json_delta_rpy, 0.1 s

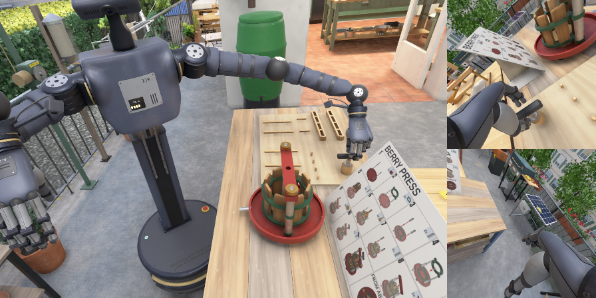R 538 -289 387, 0 0 -100, 100 0 0, 96, tips 15 -12 123, 21 106 124, 4 106 125, -13 107 122, -28 104 102. L 516 625 105, 0 0 -100, -83 56 0, 32, tips 15 -24 125, 24 -71 125, 6 -70 126, -10 -40 66, -22 -39 60. Base. Camera 990 -117 745, -73 33 -59, 48 87 -10

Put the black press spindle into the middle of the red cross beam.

{"left": {"position": {"x": -0.1, "y": -0.3, "z": -2.0}}}
